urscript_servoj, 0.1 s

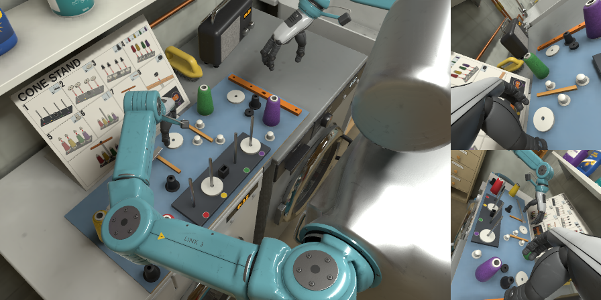R joints 81 75 -62 113 105 -69 -22, 438 -290 209, -2 0 -100, 53 85 -1, 65, tips 15 7 125, 22 87 126, 4 87 125. L joints 81 20 -75 74 75 -58 -3, 589 21 100, -1 0 -100, -58 82 1, 66, tips 15 -6 124, 21 -87 126, 4 -87 125. Torso joints 309. Base. Camera 64 435 859, 38 -47 -79, -78 -62 0
servoj([1.4088, 1.3164, -1.0795, 1.9765, 1.8331, -1.2045, -0.3865]) # right
rq_move(82) # right
set_thumb([0.015, 0.007, 0.125]) # right
set_index([0.022, 0.087, 0.126]) # right
set_middle([0.004, 0.087, 0.125]) # right
servoj([1.4100, 0.3437, -1.3091, 1.2945, 1.3066, -1.0119, -0.0601]) # left
rq_move(80) # left
set_thumb([0.015, -0.006, 0.124]) # left
set_index([0.021, -0.087, 0.126]) # left
set_middle([0.004, -0.087, 0.125]) # left
set_torso([0.309])
set_base([0.000, 0.000, 0.0000])

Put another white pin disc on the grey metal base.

servoj([1.4064, 1.3328, -1.0726, 1.9426, 1.8228, -1.1985, -0.3873]) # right
rq_move(80) # right
set_thumb([0.015, 0.006, 0.125]) # right
servoj([1.3848, 0.2319, -1.3308, 1.0815, 1.3874, -0.9415, -0.2627]) # left
set_torso([0.310])
set_base([0.000, 0.000, -0.0001])
